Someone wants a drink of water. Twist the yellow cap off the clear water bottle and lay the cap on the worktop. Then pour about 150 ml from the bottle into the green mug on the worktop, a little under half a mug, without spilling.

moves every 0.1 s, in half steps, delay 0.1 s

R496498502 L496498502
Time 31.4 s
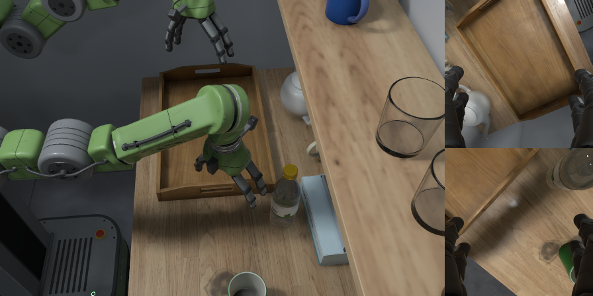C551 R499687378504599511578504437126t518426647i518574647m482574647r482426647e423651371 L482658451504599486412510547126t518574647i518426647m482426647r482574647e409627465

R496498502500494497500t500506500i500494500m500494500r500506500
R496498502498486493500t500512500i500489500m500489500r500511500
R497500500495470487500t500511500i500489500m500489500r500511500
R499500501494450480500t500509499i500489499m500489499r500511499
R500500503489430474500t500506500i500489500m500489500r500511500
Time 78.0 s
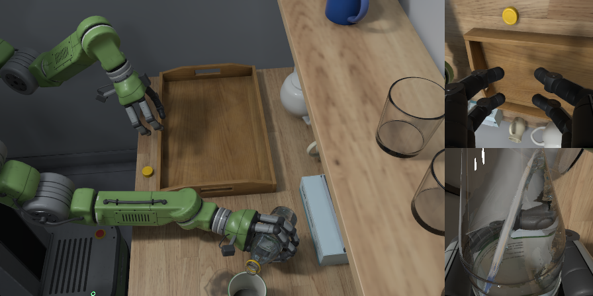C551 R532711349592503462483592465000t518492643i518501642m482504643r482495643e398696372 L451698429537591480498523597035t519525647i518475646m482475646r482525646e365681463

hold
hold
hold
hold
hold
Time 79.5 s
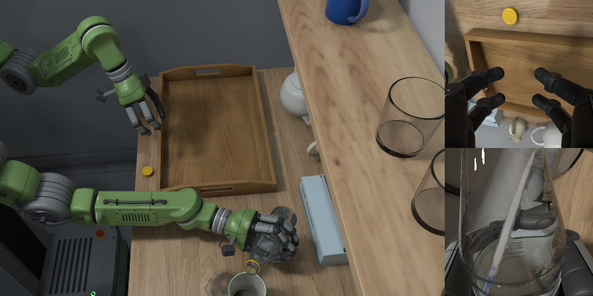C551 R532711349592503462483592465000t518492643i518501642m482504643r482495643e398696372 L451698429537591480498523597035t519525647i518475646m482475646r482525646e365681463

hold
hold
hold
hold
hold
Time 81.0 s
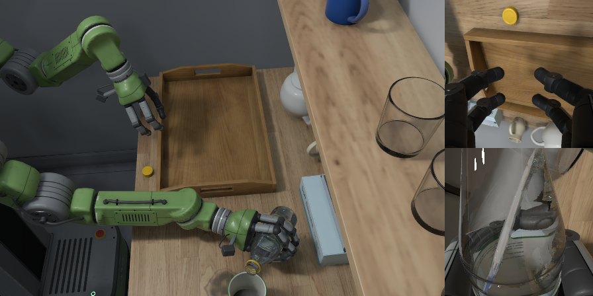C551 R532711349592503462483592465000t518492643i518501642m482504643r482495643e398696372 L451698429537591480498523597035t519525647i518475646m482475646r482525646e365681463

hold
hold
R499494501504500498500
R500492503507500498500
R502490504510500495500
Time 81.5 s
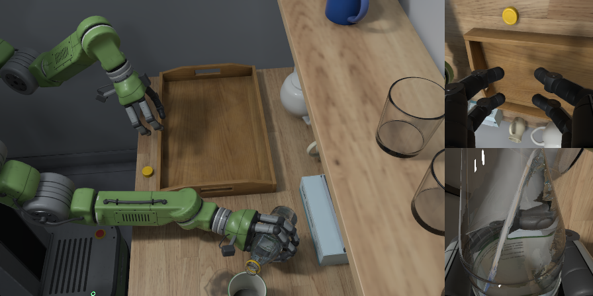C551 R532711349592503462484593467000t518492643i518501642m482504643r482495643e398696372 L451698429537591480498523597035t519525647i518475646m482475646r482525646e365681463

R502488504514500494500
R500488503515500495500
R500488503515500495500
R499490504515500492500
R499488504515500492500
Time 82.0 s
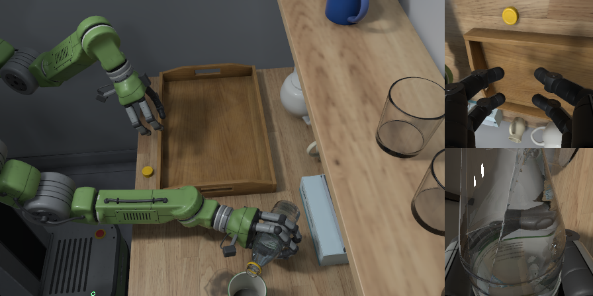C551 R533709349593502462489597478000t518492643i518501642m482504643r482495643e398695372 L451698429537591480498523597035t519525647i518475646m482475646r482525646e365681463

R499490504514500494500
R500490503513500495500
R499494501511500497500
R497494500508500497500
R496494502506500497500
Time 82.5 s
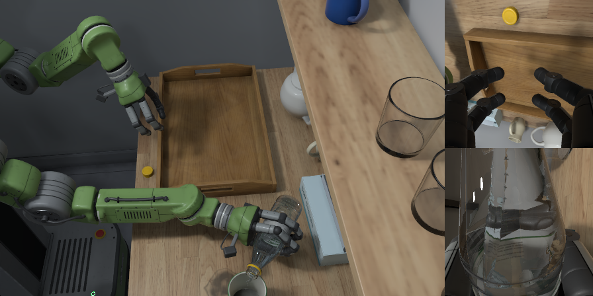C551 R534708350593501462494599489000t518492643i518501642m482504643r482495643e399695372 L451698429537591480498523597035t519525647i518475646m482475646r482525646e365681463

R497494503504500498500
R499494501
R499494501503500500500
R497494500504500498500
hold
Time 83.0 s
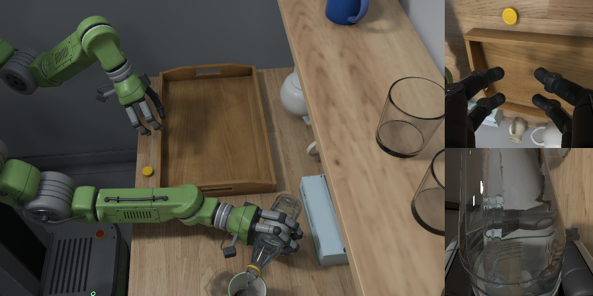C551 R534707350593500462496600492000t518492643i518501642m482504643r482495643e399695372 L451698429537591480498523597035t519525647i518475646m482475646r482525646e365681463

R497494500503500500500
hold
R497494503503500500500
hold
R499494501503500500500
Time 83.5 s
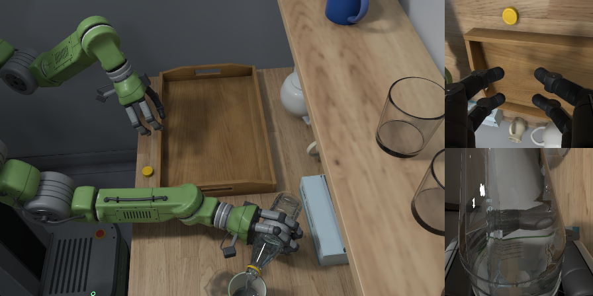C551 R534706350593500462497600494000t518492643i518501642m482504643r482495643e398695372 L451698429537591480498523597035t519525647i518475646m482475646r482525646e365681463

hold
R497494500503500500500
hold
hold
R499494501503500500500
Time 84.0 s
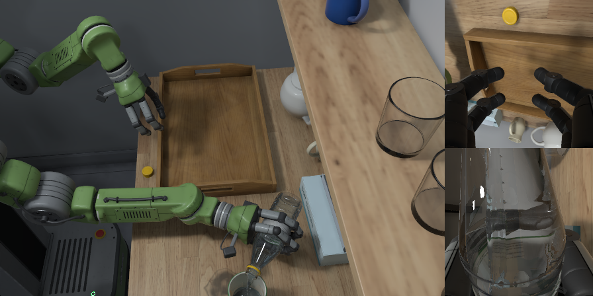C551 R534706350593501462498600496000t518492643i518501642m482504643r482495643e398695372 L451698429537591480498523597035t519525647i518475646m482475646r482525646e365681463

R499492501
hold
R496496502501500499500
R496496502
R499494501503500500500
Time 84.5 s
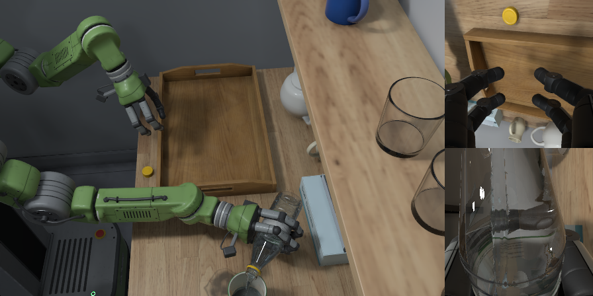C551 R533706350593500462499600497000t518492643i518501642m482504643r482495643e398695372 L451698429537591480498523597035t519525647i518475646m482475646r482525646e365681463

hold
hold
R496496502
R496496502503500500500
hold
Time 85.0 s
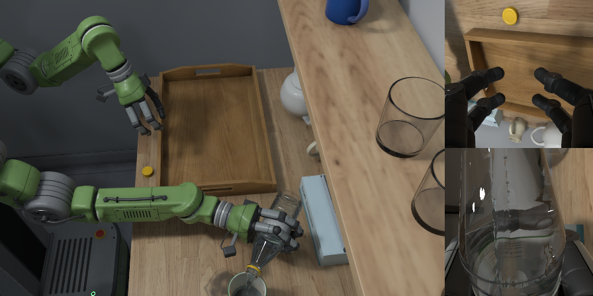C551 R534705350593500462499600498000t518492643i518501642m482504643r482495643e398695372 L451698429537591480498523597035t519525647i518475646m482475646r482525646e365681463

hold
hold
hold
hold
R497494500
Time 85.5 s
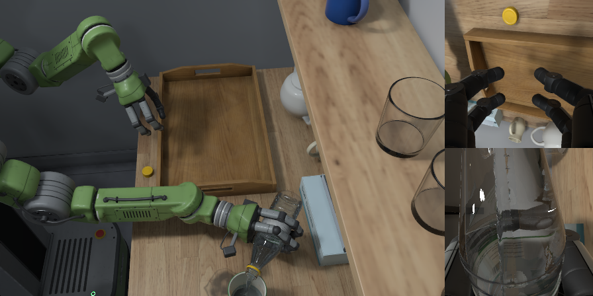C551 R534705350593500462499600499000t518492643i518501642m482504643r482495643e398695372 L451698429537591480498523597035t519525647i518475646m482475646r482525646e365681463

R497494500501500499500
R499494501
hold
hold
R497496500501500501500
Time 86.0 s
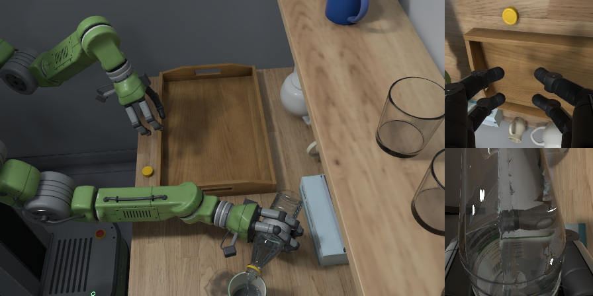C551 R534705350593500462500600499000t518492643i518501642m482504643r482495643e398695372 L451698429537591480498523597035t519525647i518475646m482475646r482525646e365681463

hold
hold
hold
hold
hold
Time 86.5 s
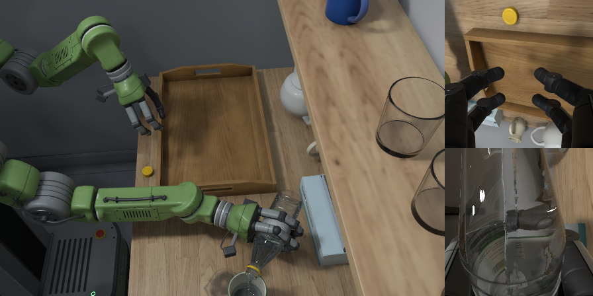C551 R534705350593500462499600499000t518492643i518501642m482504643r482495643e398695372 L451698429537591480498523597035t519525647i518475646m482475646r482525646e365681463

hold
R497498503499500501500
R497498503494500503500
R497496500486500506500
R496492499478500512500
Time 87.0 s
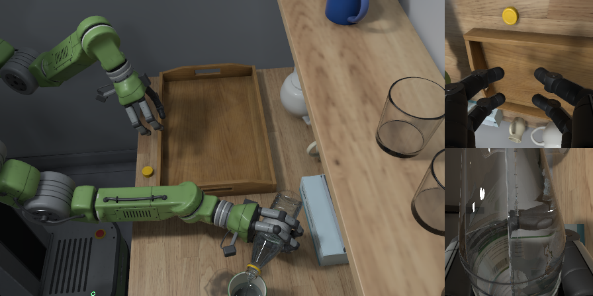C551 R534705350593500462498600496000t518492643i518501642m482504643r482495643e398695372 L451698429537591480498523597035t519525647i518475646m482475646r482525646e365681463

R496490496470500515500
R494488495463500520500
R491488489457500523500
R489484485453500525500
R487488482452500526500t500527483
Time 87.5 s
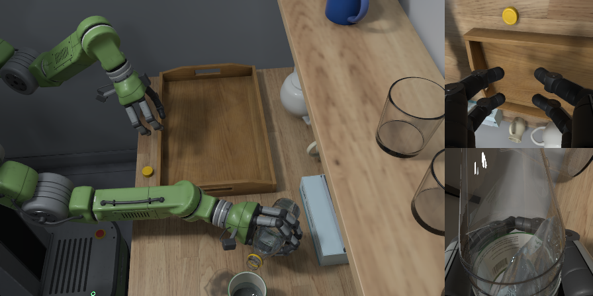C551 R533703348592503462482591464000t518492643i518501642m482504643r482495643e397696372 L451698429537591480498523597035t519525647i518475646m482475646r482525646e365681463

R485490486452498526500
R487494496452494526500
R492494509450492525500
R501496528450490522500
R510498548450486522500
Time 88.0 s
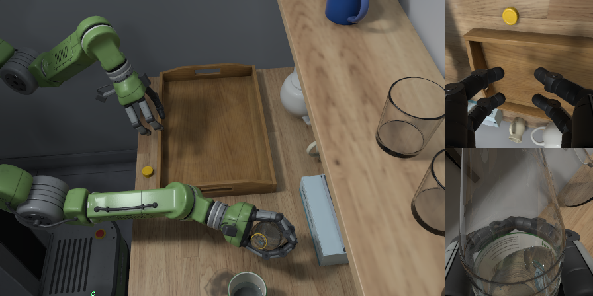C551 R530702347593507463466560427000t518492644i518501642m482504643r482495643e395697371 L451698429537591480498523597035t519525647i518475646m482475646r482525646e365681463

R518498560453484522500
R518496563454482520500
R515496555460484517500
R509498544467486513500
R504504531475488510500
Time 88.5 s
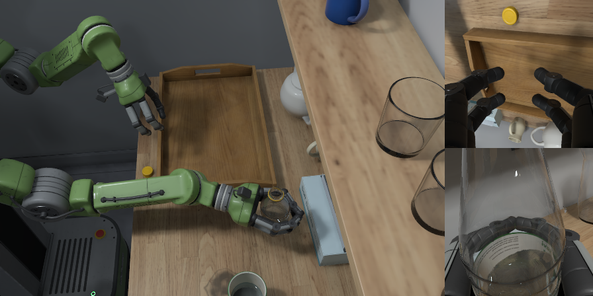C551 R535702362596510473471518406000t518492644i518501642m482504643r482495643e397694374 L451698429537591480498523597035t519525647i518475646m482475646r482525646e365681463

R501514520480490506500
R498522511489494503500
R499528507494496503500
R497530503
R497522500
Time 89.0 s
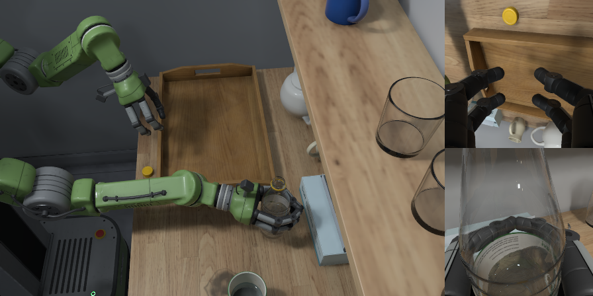C551 R536708366597511477477505403000t518492644i518501642m482504643r482495643e398694375 L451698429537591480498523597035t519525647i518475646m482475646r482525646e365681463

R497514500
R497512500
hold
R499502501
R499498501
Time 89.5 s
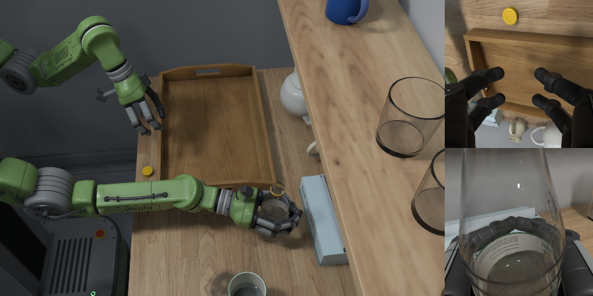C551 R536712366597511478477505403000t518492644i518501642m482504643r482495643e398694375 L451698429537591480498523597035t519525647i518475646m482475646r482525646e365681463

hold
hold
hold
hold
hold
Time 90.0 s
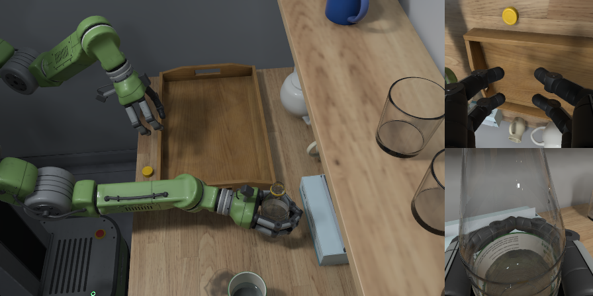C551 R536712366597511478477505403000t518492644i518501642m482504643r482495643e398694375 L451698429537591480498523597035t519525647i518475646m482475646r482525646e365681463

hold
hold
R497500500499502499500t500522487i500472479m500468477r500532478
Rt500498499i500499498m500496496r500504496
R497500500500500500500t500467504i500537506m500534505r500467505
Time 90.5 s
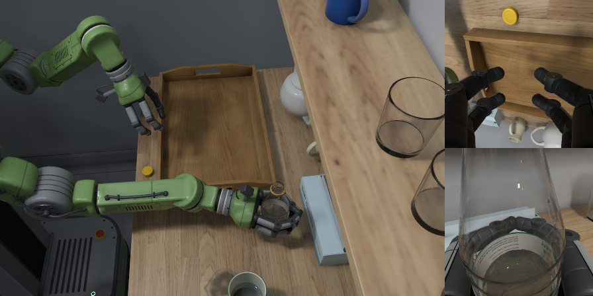C551 R536712366597510477476504403000t518492644i518501642m482504643r482495643e399694375 L451698429537591480498523597035t519525647i518475646m482475646r482525646e365681463

Rt500457503i500550505m500547503r500454503
Rt500457501i500553503m500550502r500451502
Rt500480499i500528499m500527499r500474499
Rt500495499i500509499m500509499r500491499
Rt500502500
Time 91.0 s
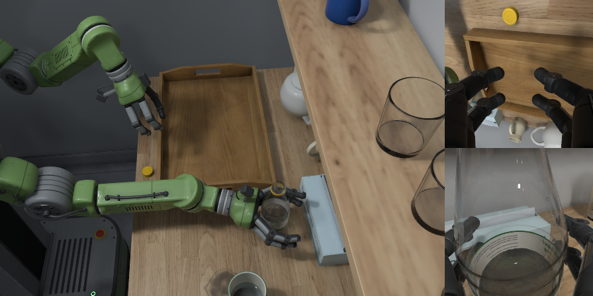C551 R536712366597511477476504403092t518446646i518554647m482553647r482447646e399694375 L451698429537591480498523597035t519525647i518475646m482475646r482525646e365681463

Rr500501500
Rm500499500
hold
hold
hold
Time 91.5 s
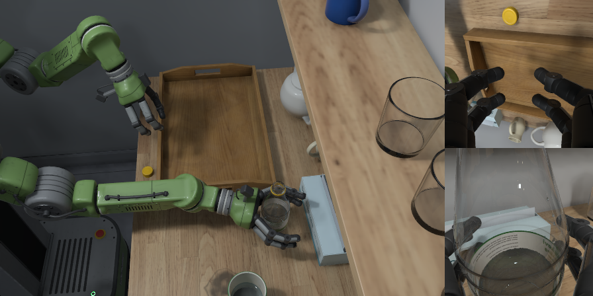C551 R536712366597511477476504403089t518448646i518553647m482553647r482448646e399694375 L451698429537591480498523597035t519525647i518475646m482475646r482525646e365681463

hold
hold
hold
hold
hold
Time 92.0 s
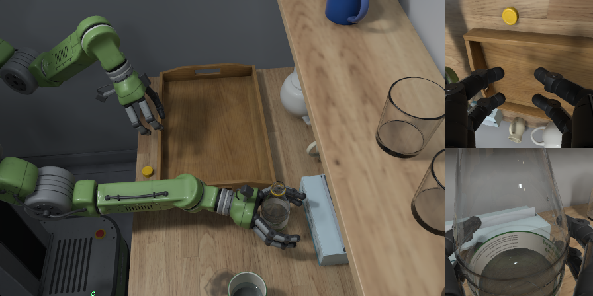C551 R536712366597511477476504403089t518448646i518553647m482552647r482448646e399694375 L451698429537591480498523597035t519525647i518475646m482475646r482525646e365681463

hold
hold
hold
R494496500
R489496500
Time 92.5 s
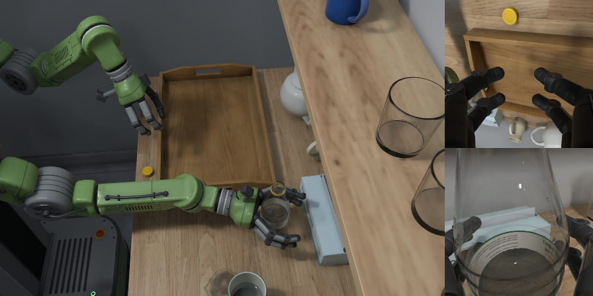C551 R536712366597511477476504403089t518448646i518553647m482552647r482448646e399694375 L451698429537591480498523597035t519525647i518475646m482475646r482525646e365681463

R480498504
R469496507
R458496510
R445490512
R434480516
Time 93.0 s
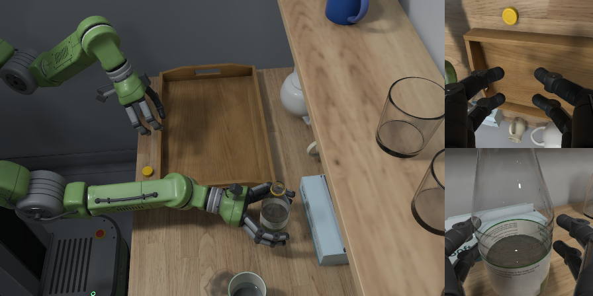C551 R529712368597511477476504403089t518448646i518553647m482552647r482448646e392698375 L451698429537591480498523597035t519525647i518475646m482475646r482525646e365681463

R430462517500500500500
R430442517500500503500
R435432514503500508500
R445434512505502518500
R455448510507502528500
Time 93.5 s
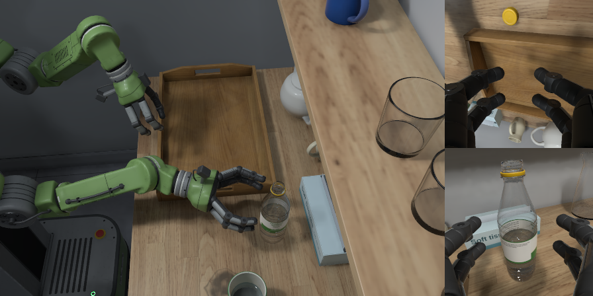C551 R511700371596516477476505403089t518448646i518553647m482552647r482448646e376702375 L451698429537591480498523597035t519525647i518475646m482475646r482525646e365681463

R464468510507500536500
R469484510509498535500
R473492508505500527500
R476496505504500517500
R483498504
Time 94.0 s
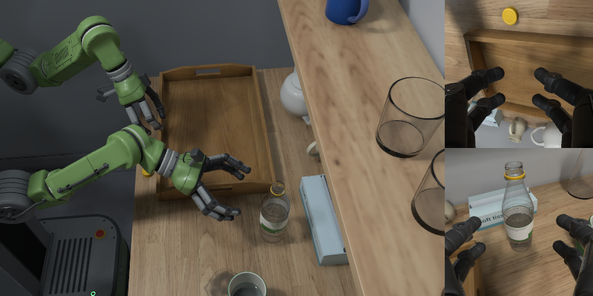C551 R502695374588542479475503403089t518448646i518553647m482552647r482448646e376698376 L451698429537591480498523597035t519525647i518475646m482475646r482525646e365681463

R490498502
hold
hold
hold
hold
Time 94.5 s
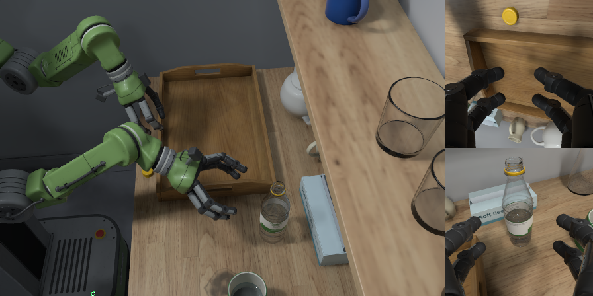C551 R501695374587544479475504403089t518448646i518553647m482552647r482448646e376697376 L451698429537591480498523597035t519525647i518475646m482475646r482525646e365681463

R497498500
hold
hold
hold
hold
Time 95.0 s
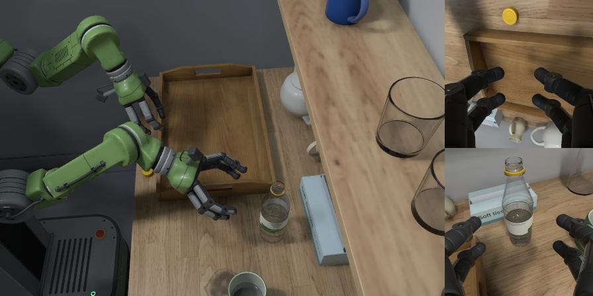C551 R500695374587544479475504403089t518448646i518553647m482552647r482448646e376697376 L451698429537591480498523597035t519525647i518475646m482475646r482525646e365681463

hold
hold
hold
hold
hold
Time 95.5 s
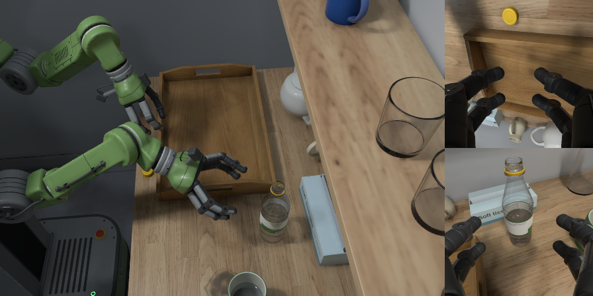C551 R501695374587544479475504403089t518448646i518553647m482552647r482448646e376697376 L451698429537591480498523597035t519525647i518475646m482475646r482525646e365681463

hold
hold
hold
hold
hold
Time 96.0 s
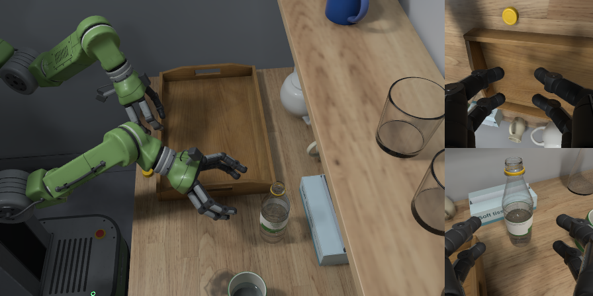C551 R500695374587544479475504403089t518448646i518553647m482552647r482448646e376697376 L451698429537591480498523597035t519525647i518475646m482475646r482525646e365681463

done
